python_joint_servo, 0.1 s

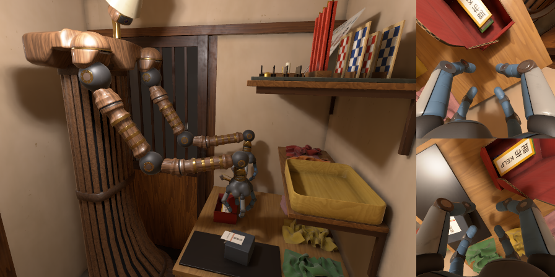R joints -9 26 -6 74 10 -97 -5, 718 -59 983, 1 14 -99, 94 34 6, 70, tips 0 -45 179, 45 0 179, 0 44 179, -45 0 179. L joints 0 25 16 76 3 -104 -4, 703 308 986, -3 -18 -98, -98 -16 6, 69, tips 0 44 179, 44 0 179, 0 -44 179, -45 0 179. Torso joints 644. Base. Camera 815 -1073 1624, -25 93 -26, 97 26 2
right.servo_j([-0.154, 0.448, -0.102, 1.296, 0.178, -1.686, -0.079])
right.gripper.move(0.070)
right.move_thumb(0.000, -0.045, 0.179)
right.move_index(0.045, 0.000, 0.179)
right.move_middle(0.000, 0.044, 0.179)
right.move_ring(-0.045, 0.000, 0.179)
left.servo_j([-0.007, 0.438, 0.283, 1.331, 0.048, -1.821, -0.065])
left.gripper.move(0.069)
left.move_thumb(0.000, 0.044, 0.179)
left.move_index(0.044, 0.000, 0.179)
left.move_middle(0.000, -0.044, 0.179)
left.move_ring(-0.045, 0.000, 0.179)
torso.move(0.644)
base.move(0.000, 0.000, 0.000)

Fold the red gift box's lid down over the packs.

right.servo_j([-0.181, 0.480, -0.073, 1.247, 0.180, -1.694, 0.061])
right.move_thumb(0.000, -0.046, 0.179)
left.servo_j([-0.007, 0.438, 0.283, 1.329, 0.048, -1.821, -0.066])
left.move_ring(-0.044, 0.000, 0.179)
